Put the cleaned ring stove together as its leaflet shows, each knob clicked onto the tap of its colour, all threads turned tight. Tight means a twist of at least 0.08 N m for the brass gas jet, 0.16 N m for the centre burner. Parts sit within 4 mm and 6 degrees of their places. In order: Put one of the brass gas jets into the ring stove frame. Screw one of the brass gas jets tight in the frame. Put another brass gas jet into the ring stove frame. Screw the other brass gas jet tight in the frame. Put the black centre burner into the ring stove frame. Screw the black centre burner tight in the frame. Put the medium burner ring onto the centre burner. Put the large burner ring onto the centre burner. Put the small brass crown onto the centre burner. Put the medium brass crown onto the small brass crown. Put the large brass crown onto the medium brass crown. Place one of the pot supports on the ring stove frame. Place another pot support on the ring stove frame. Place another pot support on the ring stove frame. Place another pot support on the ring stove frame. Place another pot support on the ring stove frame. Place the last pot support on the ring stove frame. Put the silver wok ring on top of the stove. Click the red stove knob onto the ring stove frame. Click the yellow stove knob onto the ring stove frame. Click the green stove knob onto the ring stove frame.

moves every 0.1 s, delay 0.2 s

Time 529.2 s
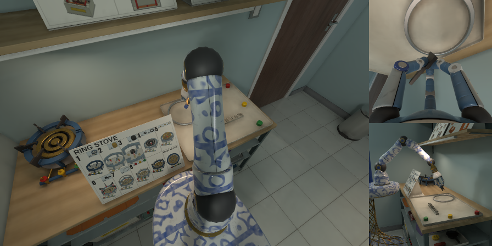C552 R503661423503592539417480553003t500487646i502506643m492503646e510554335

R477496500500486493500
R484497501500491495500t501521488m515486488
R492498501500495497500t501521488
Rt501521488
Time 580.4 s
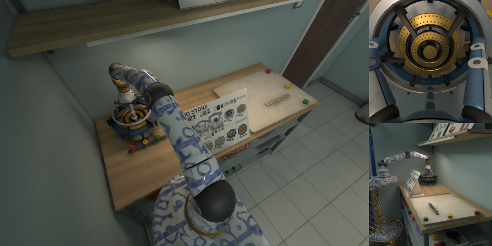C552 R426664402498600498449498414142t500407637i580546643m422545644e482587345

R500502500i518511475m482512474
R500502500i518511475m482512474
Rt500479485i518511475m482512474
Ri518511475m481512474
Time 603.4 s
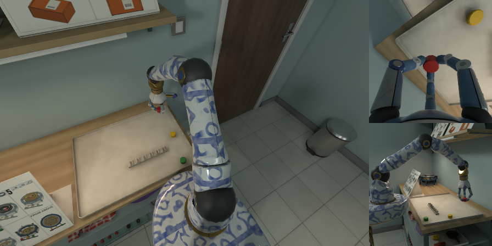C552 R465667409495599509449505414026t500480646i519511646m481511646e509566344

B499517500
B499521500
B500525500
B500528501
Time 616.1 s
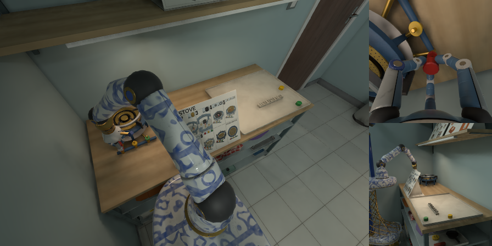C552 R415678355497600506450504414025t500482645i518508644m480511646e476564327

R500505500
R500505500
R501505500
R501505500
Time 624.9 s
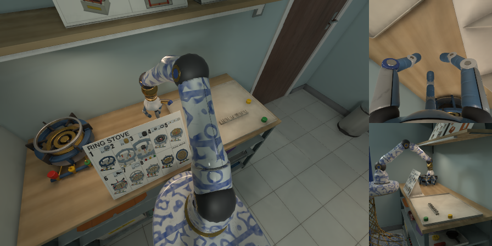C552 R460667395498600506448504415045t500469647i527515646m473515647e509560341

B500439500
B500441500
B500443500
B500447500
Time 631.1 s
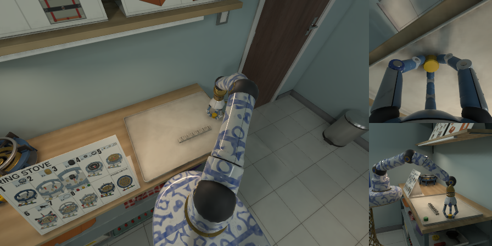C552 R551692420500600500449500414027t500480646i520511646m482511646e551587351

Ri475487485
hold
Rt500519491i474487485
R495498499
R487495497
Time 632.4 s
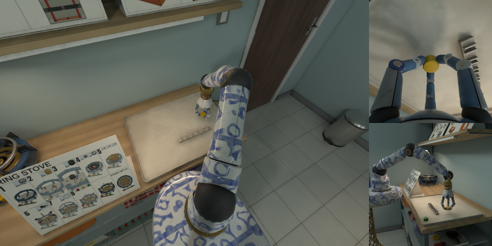C552 R526684414500600501449500414026t500480646i519511646m482511646e538573348

R448481488
R448482487
R449482487i474488485
R449482488
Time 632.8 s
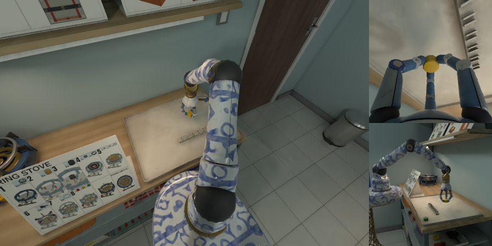C552 R504676409500600500449500414026t500480646i519511646m482511646e527566346

R451482489
R454484489
R460485491500501500500
R466488492
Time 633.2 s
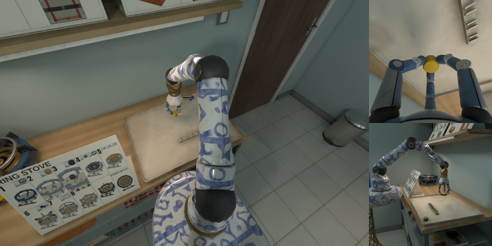C552 R484669404500600500449500414026t500480646i519511646m481511646e517563343

R474491494
R482493495
R489495497
R494498499
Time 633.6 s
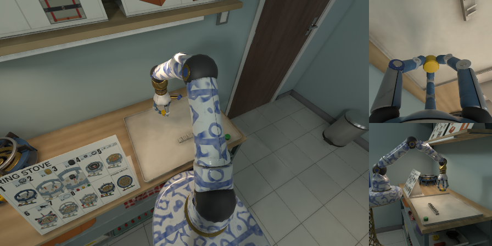C552 R471664401500600500448500415026t500480646i519511646m481511646e511562342

hold
hold
hold
hold
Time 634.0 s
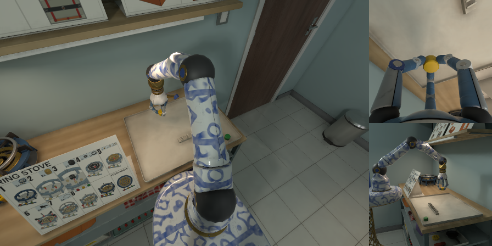C552 R468663400500600500448500414026t500480646i519511646m481511646e510562342

hold
B500502500
B500506500
B500512500
B500517500
B500522500
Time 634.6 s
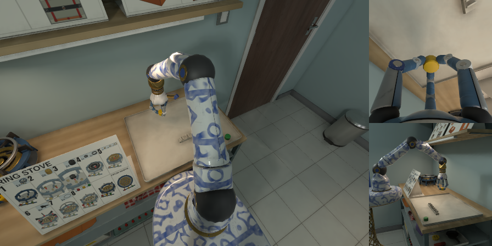C552 R468663400500600500448500414026t500480646i519511646m481511646e509562341

B500527500
B500532500
B500536500
B500540500
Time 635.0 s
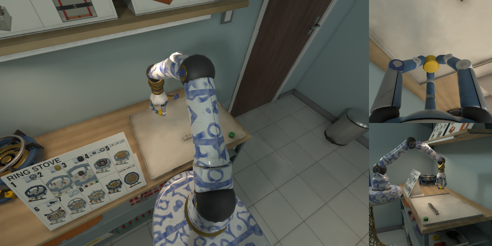C552 R468663400500600500448500414026t500480646i519511646m481511646e508562341

B500543500
Ri474488485m527486483 B500547500
B500551500
B500554500
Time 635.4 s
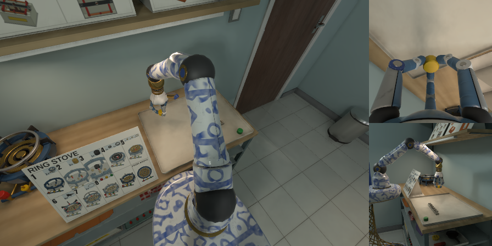C552 R468663400500600500448500414026t500480646i519511646m481511646e508562341

B500556500
B500558500
B500560500
B500561501
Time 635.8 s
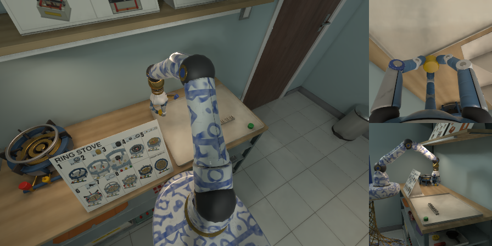C552 R468663400500600500448500414026t500481646i519511646m481511646e507562341

B500562501
B500563500
B500562500
B500561500
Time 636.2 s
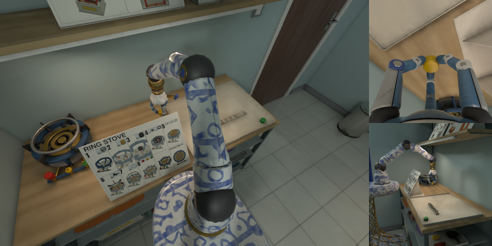C552 R468663400500600500448500414026t500481646i519511646m481511646e507562340

B500561500
B500560500
B500558500
B500555500
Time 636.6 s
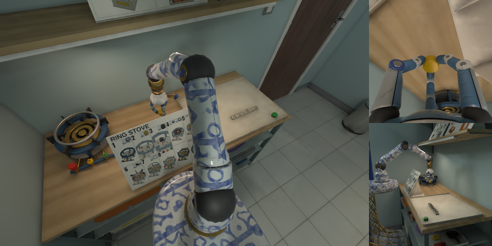C552 R468663400500600500448500414026t500481646i519511646m481511646e507562340

B499552500
B499549500
B500546500
B500542500
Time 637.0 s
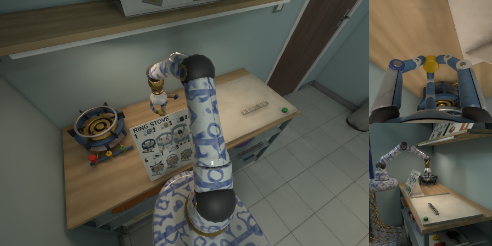C552 R468663400500600500448500414026t500481646i519511646m481511646e508562341

B500539500
B500534500
B500530500
B500526500
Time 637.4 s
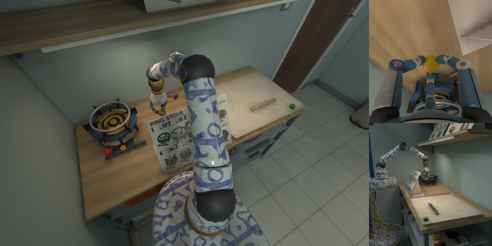C552 R468663400500600500448500414026t500481646i519511646m481511646e509562341

B500520500
B500515500
B500510500
Rt500518491i474488485m528487483
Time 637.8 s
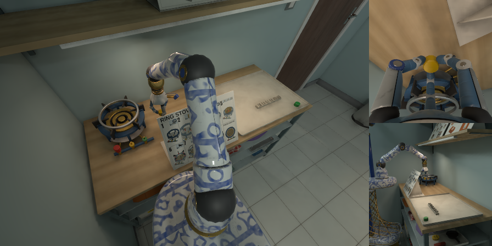C552 R468663400500600500448500414026t500481646i519511646m481511646e510562342

hold
hold
hold
hold
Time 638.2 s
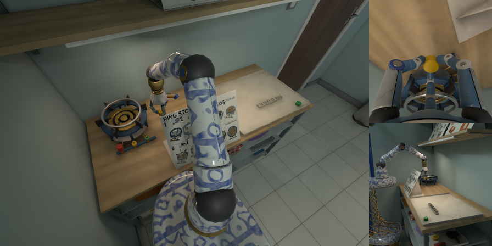C552 R468663400500600500448500414026t500481646i519511646m482511646e510562342

hold
R499490500
R495482499
R483480498
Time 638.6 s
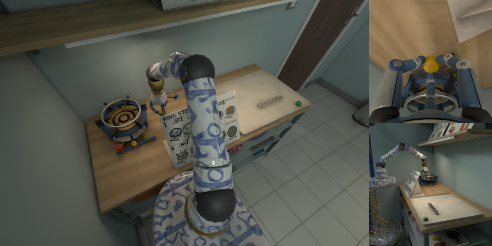C552 R468663400500600500448500414026t500481646i519511646m482511646e510561341

R470483497
R457489495
R451493490
R451495479
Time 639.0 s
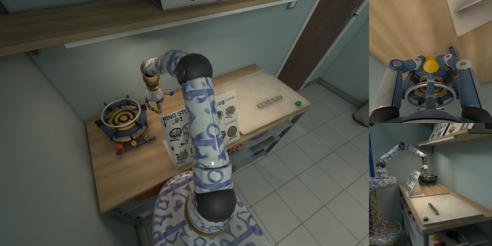C552 R460656399500600500448500414026t500481646i519511646m482511646e505561340

R456495468
R466495457
R474497450
R480503448
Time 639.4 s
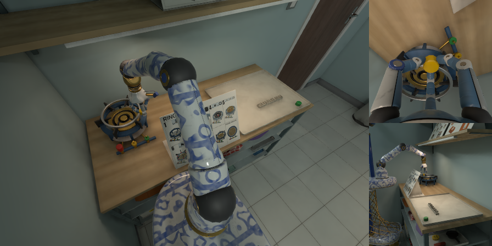C552 R440653389500600500448500414026t500481646i519511646m482511646e495560336

R483511450
R488524462
R492534475
R497537488i473489485m528486482
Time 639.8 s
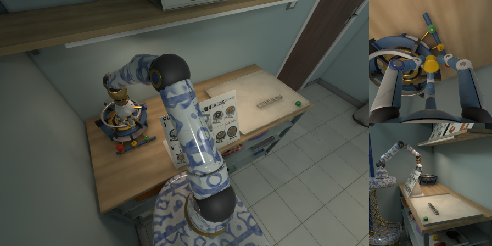C552 R432656368499600501448500414026t500481646i519511646m482511646e491555329

R499533496
R500524499
R501517500500500500500
R501509500
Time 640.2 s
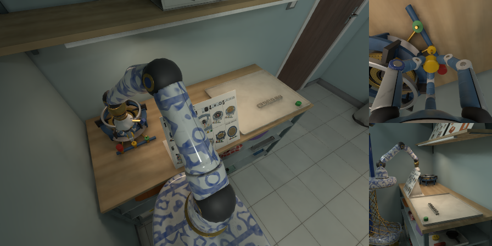C552 R430671364500600500448500414026t500481646i519512646m482511646e487560332

hold
hold
hold
R500500500
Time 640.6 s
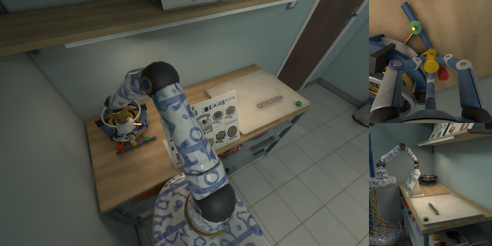C552 R431674364500600500448500414026t500481646i519512646m482511646e487561332

R501501499
R501502498
R501502499
R500503499
R500505500
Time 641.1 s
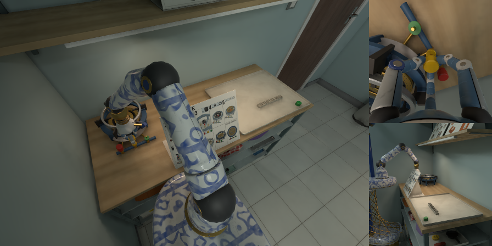C552 R431675363500600500448500414026t500481646i519512646m482511646e487561332

R500506500
R500506500
R500505499
R500505499
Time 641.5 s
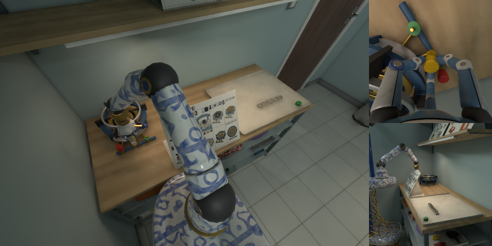C552 R431677363500600500448500414026t500481646i519512646m482511646e486562333

R500505500
R500506500
R500505500
R501505500
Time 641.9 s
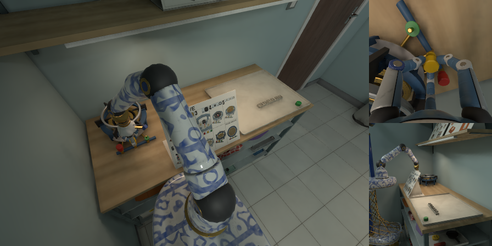C552 R431680363500600500448500414026t500481646i519512646m482511646e485564334

R501505500
R501506500
R500506500
R500506500
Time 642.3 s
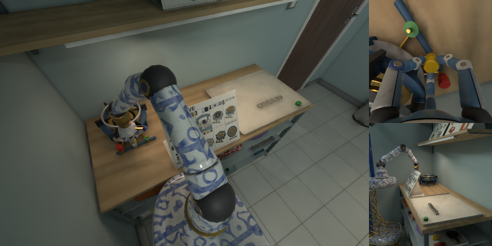C552 R431682363500600500448500414026t500481646i518512646m481511646e484565334

R501507500
R501509500
R501510500t499517492i474488485
R501512500t500518490i476485485m526484484
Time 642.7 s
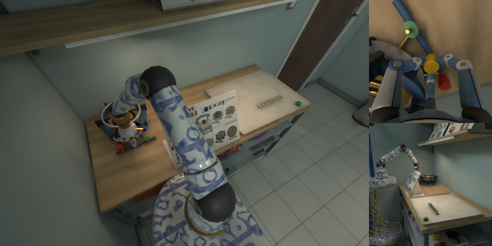C552 R430683364499600500448500414026t500481645i518512645m481511646e484566335

R500500500
hold
hold
hold
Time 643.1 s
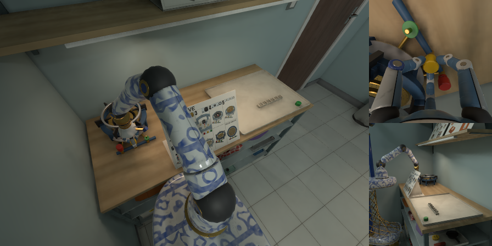C552 R431683363500600500448500414026t500481645i519511645m481511646e484565334

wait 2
R501498500
R501496500
R500494500
R500492500
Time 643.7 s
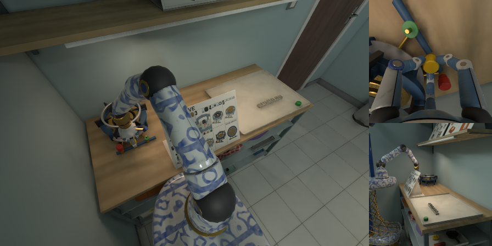C552 R431683363499600500448500414026t500481645i518511645m481511646e485565334

R500491500
hold
R501491500
hold
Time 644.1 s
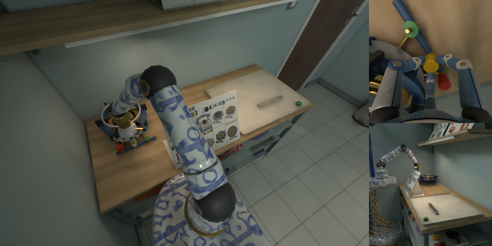C552 R431681363500600500448500414026t500481645i519511645m481511646e485564334

hold
hold
hold
hold
R500500500500500499500
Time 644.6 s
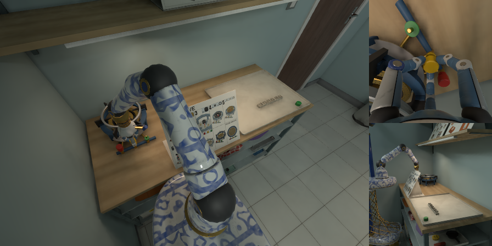C552 R431680363500600500448500414026t500481645i518511645m481511646e485564334

R500501500
R500502500
R500503500
R500504500
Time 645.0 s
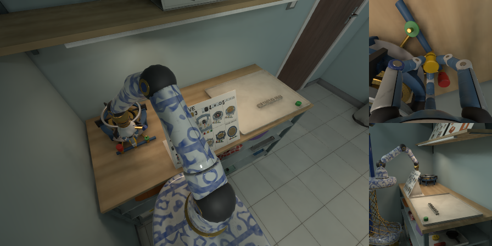C552 R431680363500600500448500414026t500481645i518511645m481511646e485564334

R500505500
R500506500
R500506500
R500506500
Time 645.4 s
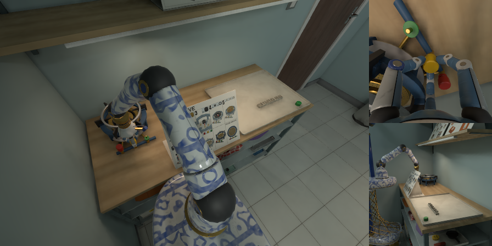C552 R431682363501600500448500414026t500481645i519511645m481511646e484566334

R500508500
R500510500
R501512500
R500500501
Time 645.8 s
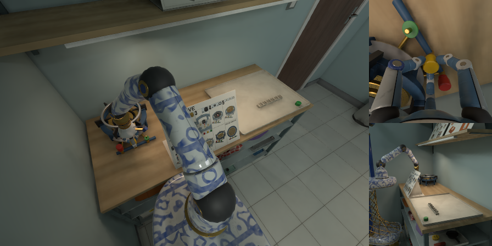C552 R430683364500600500448500414025t500481645i519510645m481510646e483566335

hold
hold
R500501500
hold
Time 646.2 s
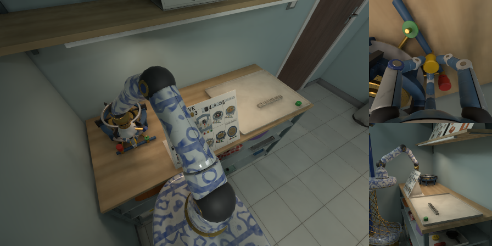C552 R430683363500600500448500414026t500481645i519510645m481511646e484566335

hold
R500500500
R500499500
R500498500
R500497500
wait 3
Rt500510496i487493494m514492494
R500497500t500501500i499500500m501500500
R500496500500501500500t500499500i501500500m499500500
Rt500499499i501501499m499501499
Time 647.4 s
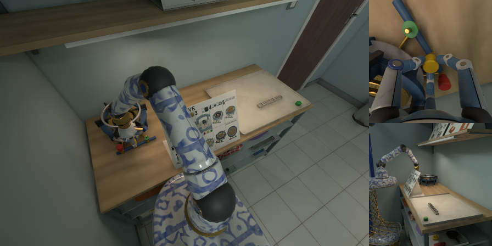C552 R431682363500600500448500414027t500480645i519511646m481511646e484565334

R500497500500501500500t500498499i501501499m499501499
R501497500t500498499i501501499m498501499
R501494500t500496500i503502500m497502500
R501491500500501500500t500498500i502501500m498501500
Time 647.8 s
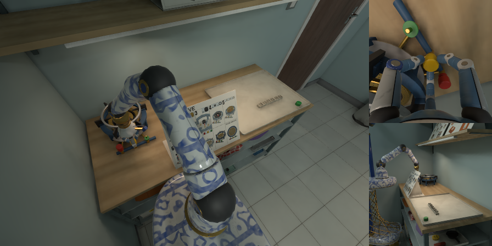C552 R430681363500600500447500415032t500477645i522512645m479512646e484565334

R500487500t500498500m498501500
R500486500t500498501i501501501
R500491500t500497501i501501501m498501501
R500497499i502501501
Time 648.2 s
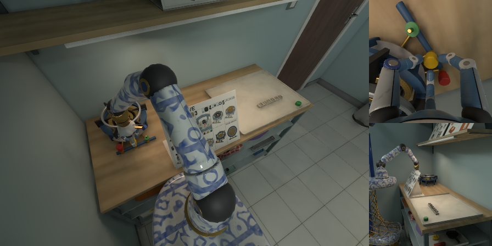C552 R431677363500600500446500416037t500474645i524513645m476513646e486562333

Rt500498501
hold
R500498500t500498500i502501500m499501500
R500488500
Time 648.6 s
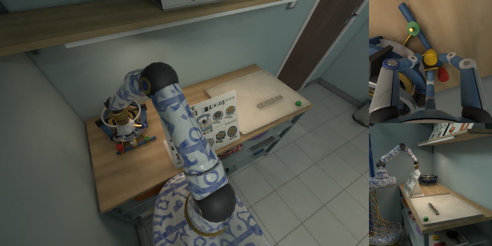C552 R431676363500600500446500416042t500471647i525514646m475514647e486562332

R500477500i501501500
R500467501
R501462505
R503461517
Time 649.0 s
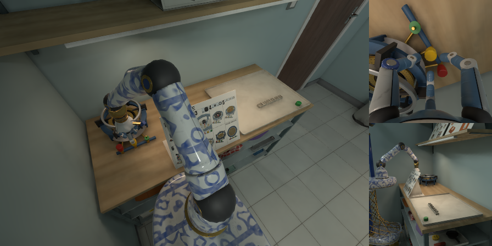C552 R431667363500600500446500416045t500470646i526515646m474515647e488558330

R506466530
R509480541
R511493547
R516502549
